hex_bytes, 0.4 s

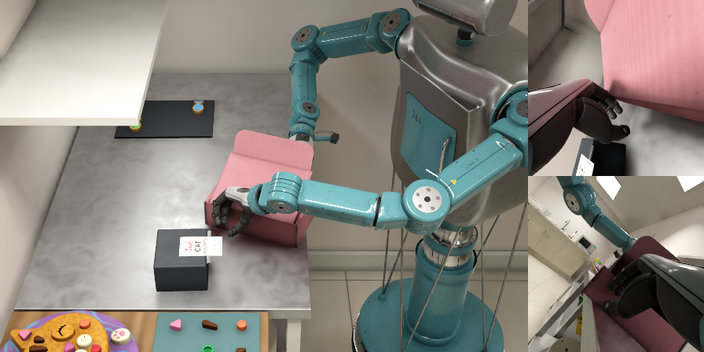R 95 1093 1402, -10 71 -70, -10 -71 -70, 20, tips 15 29 124, 21 64 125, 4 64 125. L -79 1086 1247, -39 92 -4, 56 21 -80, 24, tips 15 -27 124, 21 -67 125, 4 -66 125. Base. Camera 2015, 0 60 80, 100 0 0

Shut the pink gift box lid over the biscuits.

8098128117FC7F2801C9C8008008008008008008008008007F97E78008057FB81DBF9800800800800800800800800800800800800
